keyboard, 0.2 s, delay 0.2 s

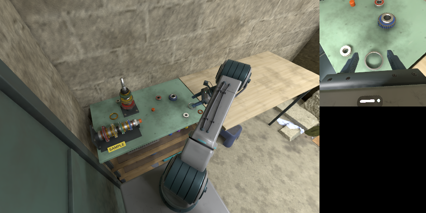R 240 686 646, -70 70 12, 16 0 99, 72. Camera 747, 0 75 66, 100 0 0

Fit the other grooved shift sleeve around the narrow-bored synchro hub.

-
